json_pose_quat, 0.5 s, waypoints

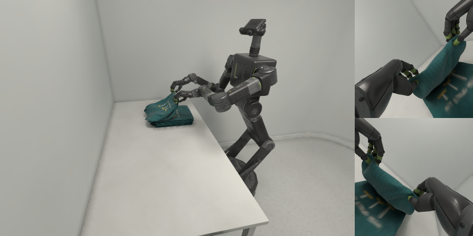R 498 -300 201, 51 19 -84, 79 28 54, 0, tips 24 47 121, 17 62 126, 4 54 123, -13 52 122, -27 55 110. L 499 -105 199, 51 -18 -84, -79 30 -54, 2, tips 17 -45 121, 30 -62 126, 5 -62 126, -13 -58 123, -28 -56 109. Base. Camera 743 1194 784, -16 -86 -48, -98 18 0
{"right": {"position": [0.498, -0.300, 0.201], "rotation": [0.162, 0.552, 0.784, 0.233], "gripper": 0.000, "thumb": [0.024, 0.047, 0.121], "index": [0.017, 0.062, 0.126], "middle": [0.004, 0.054, 0.123], "ring": [-0.013, 0.052, 0.122], "little": [-0.027, 0.055, 0.110]}, "left": {"position": [0.499, -0.105, 0.199], "rotation": [0.162, -0.546, 0.789, -0.229], "gripper": 0.002, "thumb": [0.017, -0.045, 0.121], "index": [0.030, -0.062, 0.126], "middle": [0.005, -0.062, 0.126], "ring": [-0.013, -0.058, 0.123], "little": [-0.028, -0.056, 0.109]}, "base": [0.000, 0.000, 0.000]}

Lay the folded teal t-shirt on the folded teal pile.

{"right": {"position": [0.421, -0.301, 0.125], "rotation": [0.168, 0.550, 0.782, 0.240], "thumb": [0.021, 0.076, 0.103], "index": [0.020, 0.035, 0.115], "middle": [0.004, 0.047, 0.120], "little": [-0.027, 0.054, 0.110]}, "left": {"position": [0.421, -0.106, 0.124], "rotation": [0.168, -0.545, 0.786, -0.240], "gripper": 0.000, "thumb": [0.021, -0.074, 0.104], "index": [0.020, -0.039, 0.116], "middle": [0.005, -0.049, 0.120], "ring": [-0.012, -0.055, 0.122]}}
